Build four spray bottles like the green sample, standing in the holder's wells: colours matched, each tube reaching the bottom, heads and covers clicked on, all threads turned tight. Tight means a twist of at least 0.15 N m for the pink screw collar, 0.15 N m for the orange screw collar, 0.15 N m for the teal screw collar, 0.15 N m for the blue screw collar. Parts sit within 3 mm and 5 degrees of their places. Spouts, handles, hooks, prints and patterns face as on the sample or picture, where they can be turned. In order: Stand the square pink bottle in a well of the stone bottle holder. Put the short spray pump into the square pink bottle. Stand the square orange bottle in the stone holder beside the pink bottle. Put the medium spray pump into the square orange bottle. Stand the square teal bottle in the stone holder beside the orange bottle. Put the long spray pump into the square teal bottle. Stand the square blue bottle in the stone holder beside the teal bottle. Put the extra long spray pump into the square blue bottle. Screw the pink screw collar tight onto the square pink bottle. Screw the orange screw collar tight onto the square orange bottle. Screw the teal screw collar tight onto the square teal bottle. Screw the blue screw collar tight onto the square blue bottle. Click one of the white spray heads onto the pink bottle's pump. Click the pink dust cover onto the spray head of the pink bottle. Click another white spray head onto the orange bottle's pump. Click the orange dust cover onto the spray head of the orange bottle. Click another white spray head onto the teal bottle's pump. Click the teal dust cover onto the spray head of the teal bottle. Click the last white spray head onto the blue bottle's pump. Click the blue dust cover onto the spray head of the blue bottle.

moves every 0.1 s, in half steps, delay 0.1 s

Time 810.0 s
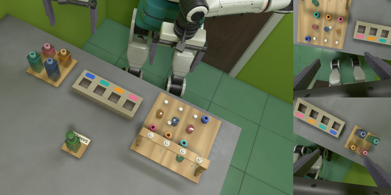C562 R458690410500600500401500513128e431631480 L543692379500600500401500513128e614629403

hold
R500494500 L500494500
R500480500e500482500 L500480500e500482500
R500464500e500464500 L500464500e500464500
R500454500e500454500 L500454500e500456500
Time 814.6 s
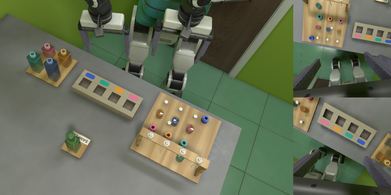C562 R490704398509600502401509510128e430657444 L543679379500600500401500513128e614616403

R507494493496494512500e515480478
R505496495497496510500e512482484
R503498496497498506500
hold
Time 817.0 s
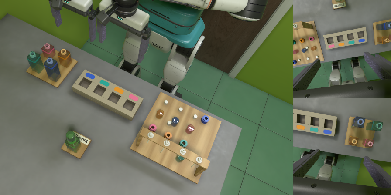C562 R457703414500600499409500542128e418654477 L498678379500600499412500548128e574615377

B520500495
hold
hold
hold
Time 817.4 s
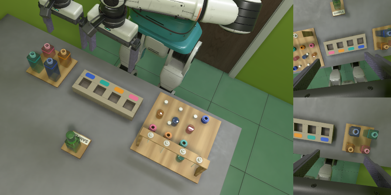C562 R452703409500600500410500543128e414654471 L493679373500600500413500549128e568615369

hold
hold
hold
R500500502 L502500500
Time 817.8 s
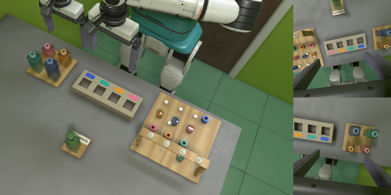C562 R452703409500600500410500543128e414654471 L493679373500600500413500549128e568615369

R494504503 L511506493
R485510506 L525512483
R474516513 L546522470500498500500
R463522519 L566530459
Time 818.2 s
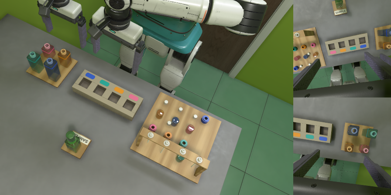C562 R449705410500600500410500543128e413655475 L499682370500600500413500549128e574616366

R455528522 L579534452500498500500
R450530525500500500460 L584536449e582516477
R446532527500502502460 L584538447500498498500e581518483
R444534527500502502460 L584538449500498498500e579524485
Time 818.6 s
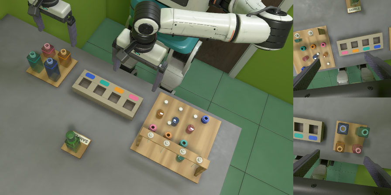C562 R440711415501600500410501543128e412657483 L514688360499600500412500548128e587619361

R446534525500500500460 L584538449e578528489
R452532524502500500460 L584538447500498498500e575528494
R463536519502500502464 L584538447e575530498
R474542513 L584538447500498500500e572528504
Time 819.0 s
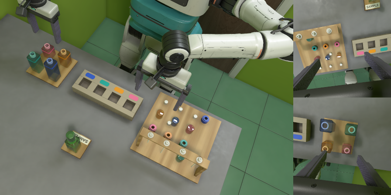C562 R428719421500600500410500544078e412660494 L535698347500600500412500547128e609627358

R485544508 L582536449500496500500e568530507
R491542505 L577534452
R496538501 L566530459
R498532500 L551524467498498498500
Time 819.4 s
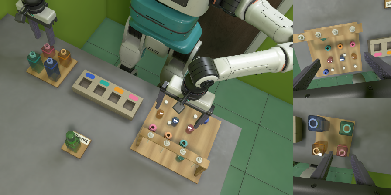C562 R425729422500600500410500544052e413662496 L552706336499600501411499545128e623634360

R498524500 L533516478
R500514500 L520508487
R500508500 L509504493
R500502500 L504502499
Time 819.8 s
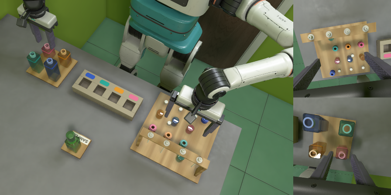C562 R425732422500600500410499544052e413663496 L557708333500600500410500544128e626636361

hold
hold
hold
R502512500
R502526502
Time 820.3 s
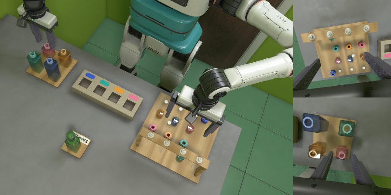C562 R425733422499600500410499544052e413663496 L557708333500600500410500544128e627636361

R502538502
R500542500
R500536498
R500524500
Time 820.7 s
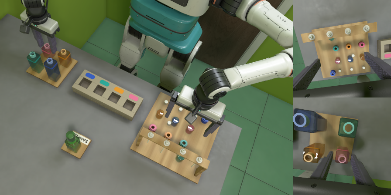C562 R426741422500600501410499544052e413665496 L557708333500600500410500544128e627636361

hold
hold
R500500500498500500481
hold
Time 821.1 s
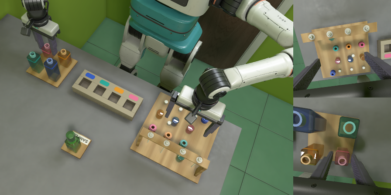C562 R425743422500600500410500544052e413666496 L557708333500600500410500544128e627636361

hold
hold
hold
hold
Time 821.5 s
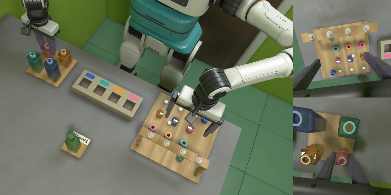C562 R425743423500600500410500544038e413666496 L557708333500600500410500544128e627636361

R500498500 L498500498
R500486500500500500495 L498500486
R502466498 L498500469
R507438495 L497502447
R513414492 L496504429500500500460
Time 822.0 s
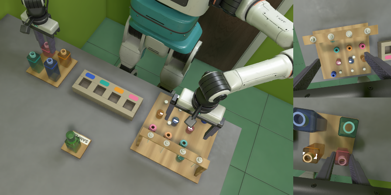C562 R426738422500600499410500544038e413664496 L557708328500600500410500544128e624637359

R518410486502500498500e497472479 L496510429500498500460e462500485
R527416481 L496512441500498500460
R545432470 L497514461498500500460
R564450458500500500500 L499514480498500502460
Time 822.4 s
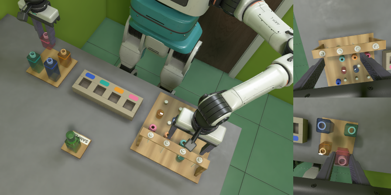C562 R431719419500600500410500544038e412659489 L556710314500600501410500543088e616638356

R576466450 L499510492498500502460
R582480445 L500502498500500500460
R585498443 L500500500500500500468
R589514442
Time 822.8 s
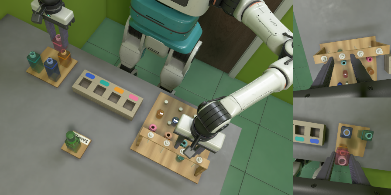C562 R446712409500600500410500544038e413658475 L555712312500600500410500544040e616638356

R591520442e528504411
R589520440e537500410
R589520440
R589520442
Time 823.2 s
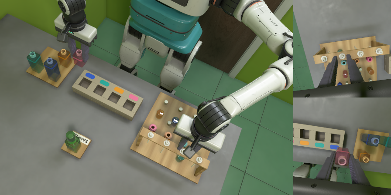C562 R465716396500600501410499544038e420659454 L555712312500600500410500544026e616638356

R589518442
R589518440
R589520440
R589520442
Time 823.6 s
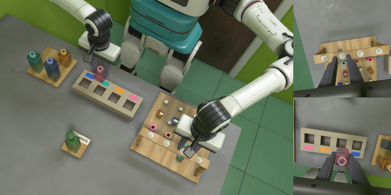C562 R485720382500600501410499544038e432660435 L555712312500600500410500544026e616638356

R587520441
R582520445
R567526455
R549530466
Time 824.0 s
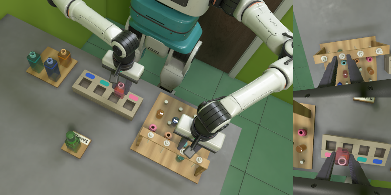C562 R506725368500600501410499544038e453663419 L555712312500600500410500544026e616638356

R527528479
R509522491
hold
hold
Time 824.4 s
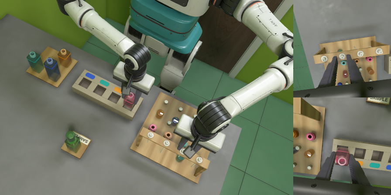C562 R511731365500600500410500544038e457665417 L555712312500600500410500544026e616638356

R500500500
hold
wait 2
R500508500 L500514502
R500518500 L500528502
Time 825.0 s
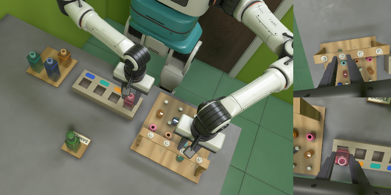C562 R511731365500600500410500544038e457665417 L555712312500600500410500544026e616639356

R500522500 L500532500
R500522500 L500526500500500500482
R500526500 L500514500
R500530500
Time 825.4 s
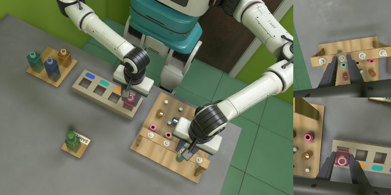C562 R511735365500600500410500544038e458667418 L555718313500600500410500544026e616641356

R500526500
R500518500
R500510500
L500500500500500500497
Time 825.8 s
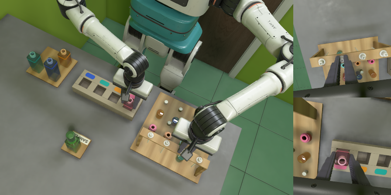C562 R511741365500600500410500544038e458670418 L555718313500600500410500544011e616641356

hold
hold
R500500500500500500510
R500500500500500500509
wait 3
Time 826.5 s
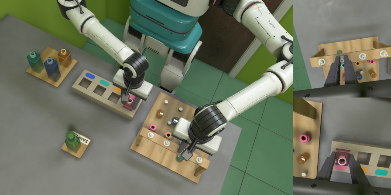C562 R511741365500600500410500544041e458670418 L555718313500600500410500544011e616641356

hold
R500492500 L500492500
R500478500 L500480500
R491458507 L500456500
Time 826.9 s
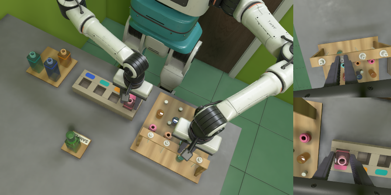C562 R511741365500600500410500544047e458670418 L555718313500600500410500544011e616641356

R476440515 L500430500
R455444530 L498416502e497464510
R433466549 L495416505e491462509
R419484560 L485434518
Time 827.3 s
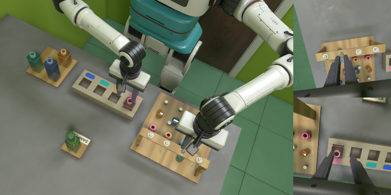C562 R506730368500600499410500544047e451664420 L555704313499600500410499544011e616636357

R413492561 L469460532
R413496563 L455482550
R413496563 L442496567
R413496563502500500505 L435506576
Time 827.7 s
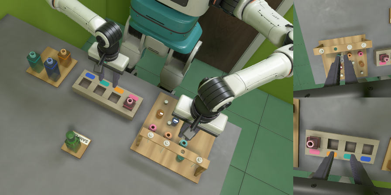C562 R485727384500600499410501544047e429663439 L548694322500600500410500544011e613630358

R413496563 L433516576e466486497
R413496563 L433528576e460486497
R413496563 L435532574
R413496563 L435536574
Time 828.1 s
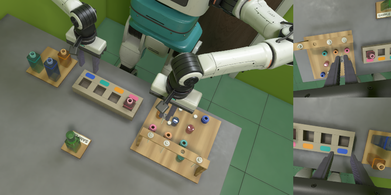C562 R468726396500600499410501544052e420663454 L535697336500600500410500544011e607628358

R415496561 L435536574
R424498554 L438536572
R437504544 L440534569e439496502
R457510531 L447534561
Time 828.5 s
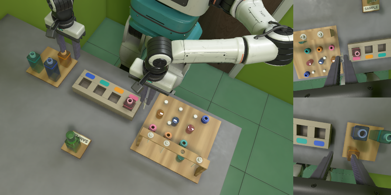C562 R448726410500600499410501544052e413662479 L519706355500600500410500544011e592628357

R475514517 L459530547
R489510507 L473528533
R496504501 L485522518
L493514507
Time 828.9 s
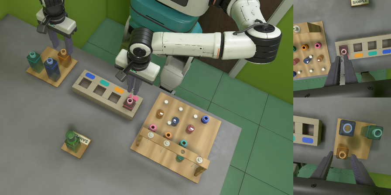C562 R443728414500600500410500544052e412662482 L512712364500600500410500544011e585628357

hold
hold
L500500498
hold
hold
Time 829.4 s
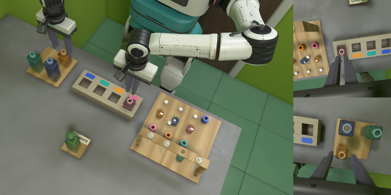C562 R443728414500600500410500544052e412662482 L511714365500600500410500544011e584629357

R500508500 L500514500
R500516500 L502528498
R500520500 L502540500
R502520500 L500544500
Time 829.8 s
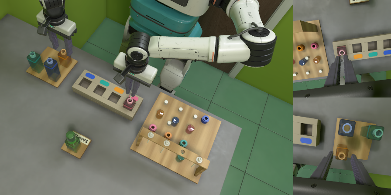C562 R443730414500600500410500544052e412663482 L511718364500600500410500544011e583631356

R500524500 L500546500
R500528500 L500546500
R500524500 L500540500e488512498
R500518498 L500530500e492508499
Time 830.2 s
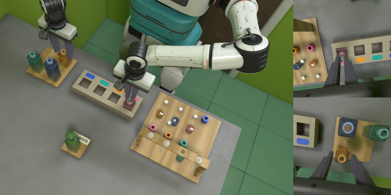C562 R443736414500600500410500544052e413665482 L511728365500600500410500544011e582636355

R500514500 L500518500
R502512500 L500512500
R500506500
hold
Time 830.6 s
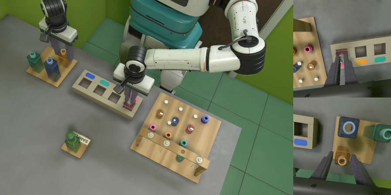C562 R443739414500600500410500544052e413666482 L511732364500600500410500544011e580637355

R500500500500500500481 L500502500500500500510
hold
hold
hold
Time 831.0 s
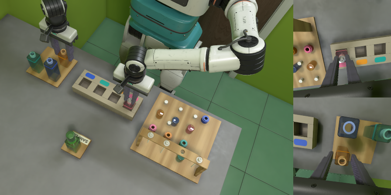C562 R443739414500600500410500544052e413666482 L511732364500600500410500544021e580638355

hold
L500498500
R500498500 L500496500
R500486498500500500495 L500488498
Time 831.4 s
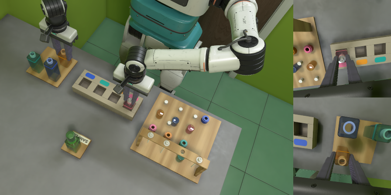C562 R443739414500600500410500544038e413666482 L511732364500600500410500544021e580637355

R507472495 L503474494
R525458481 L509456479
R543448468 L517444462
R559454454500500500500 L528448439
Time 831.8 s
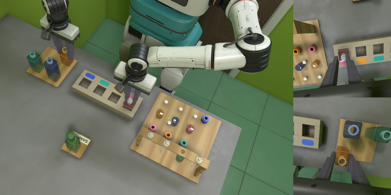C562 R447732411500600500410500544038e413665479 L512725361500600500410500544021e583635355

R572466443e520488412 L537460424500500498505
R577478438e527486407 L538466416
R577484438 L538468416500500500500e534496501
R579486438 L537470418e528496500
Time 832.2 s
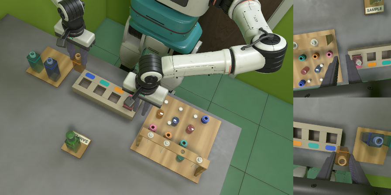C562 R463725398500600500410500544038e417662461 L520716345500600501410500544025e592634354

R581486438 L535472424e520496501
R579488438 L529482437
R577488438 L523490451
R575486442 L517502468
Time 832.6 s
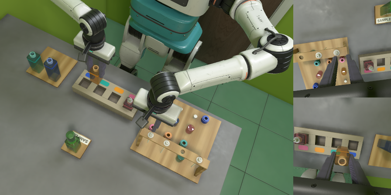C562 R480722384500600501410500544038e427660441 L527711329500600501410499544026e597633354

R570488447 L508508483
R557492455 L503508494
R543498466
R523518481
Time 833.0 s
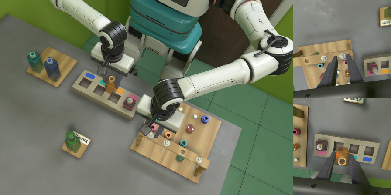C562 R495720373500600500410500544038e443659426 L528712326500600500410500544026e597635354

R507536493
R500536498 L498500500
R500524500
R500512500
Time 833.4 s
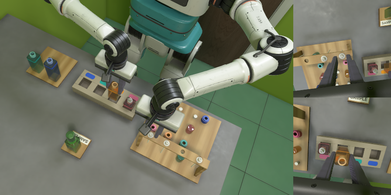C562 R496726372500600500410500544038e443661425 L528712326500600500410500544026e597635354

hold
hold
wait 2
R502508502 L500514500
R502518502 L502530500
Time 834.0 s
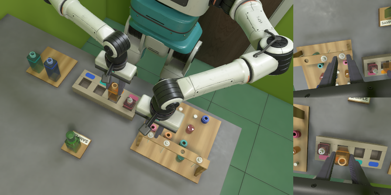C562 R496727372500600500410500544038e443662425 L528712326500600500410500544026e597635354

R500522502 L502532500
R498520500 L500524500500500500482
R500524500 L500514500
R500530500
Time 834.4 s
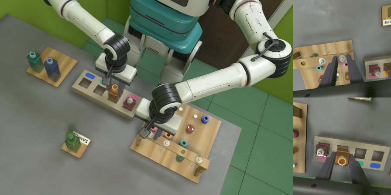C562 R496732372500600500410500544038e443665426 L529718326500600500410500544026e597638353

R500526500
R500518500
R500510500
hold
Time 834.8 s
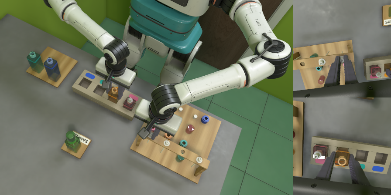C562 R496737372500600500410500544038e444667426 L528719326500600500410500544011e597638353

hold
hold
R500500500500500500510
R500500500500500500509
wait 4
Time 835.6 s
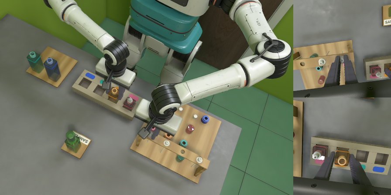C562 R496737372500600500410500544047e443667426 L528718326500600500410500544011e597638353

R500492500 L500492500
R500480500 L500476500
R494460503 L500450500
R481440507 L500424500
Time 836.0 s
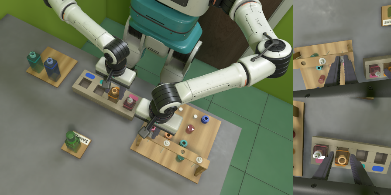C562 R496735372500600500410500544047e443666426 L528716326500600500410500544011e597637353

R457440516 L497408504
R432456527 L490406513e490458515
R414472535 L476430531e484460516
R406480538 L460466555
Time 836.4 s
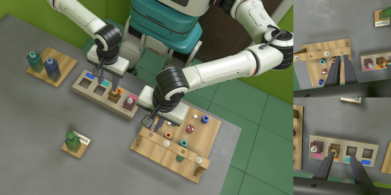C562 R487724376500600499410500544047e436661431 L528697327500600500410500544011e597629356

R406486538 L448498574
R406488538 L440514585
R406486538502500500505 L437522588
R406486538 L437522588e448490509
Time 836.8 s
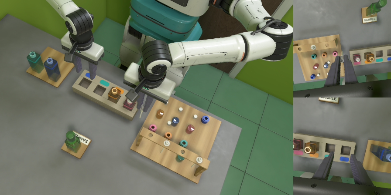C562 R464719385501600499410501544047e422659450 L515695344500600500410500544011e588625358

R406490538 L438522586e444490512
R406492538 L438522584e442494514
R404496537 L445524577
R404498537 L455524562
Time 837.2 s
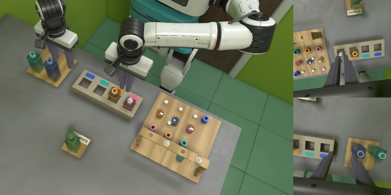C562 R443717394501600500410501544052e415658465 L502700363501600500410501544011e575623361

R408502536 L470522544
R413504534 L483520524
R423512530 L493514509
R442524522
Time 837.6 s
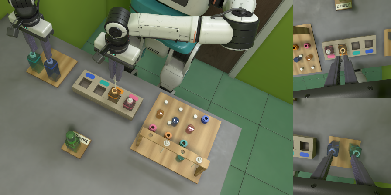C562 R423718402501600500410501544052e413659477 L496705372500600500410500544011e569625362

R464528515
R483524508 L500500500
R496516501
hold
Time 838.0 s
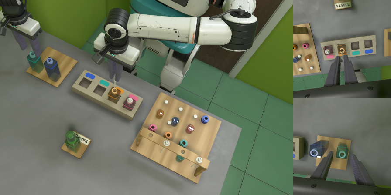C562 R417723405501600500410501544052e412660479 L496705372500600500410500544011e569625362

hold
hold
hold
hold
R500508500 L500514498
